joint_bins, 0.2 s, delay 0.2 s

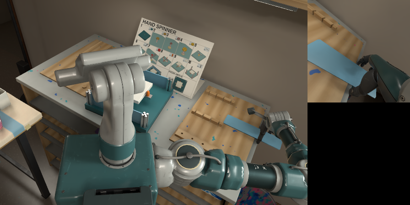R joints 106 104 -120 88 65 -43 36, 383 -658 867, 0 0 -100, 77 -63 0, 80, tips 15 -1 124, 24 94 126, 6 94 125, -10 40 66, -22 39 59. Torso joints 674. Base. Camera -275 -7 1708, 72 -14 -68, -11 -99 9

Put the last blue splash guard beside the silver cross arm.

128 128 128 128 128 128 128 173 128 131 128 128 125 128 128 125 128 128 128 128 128 128 128 128 128 128 128
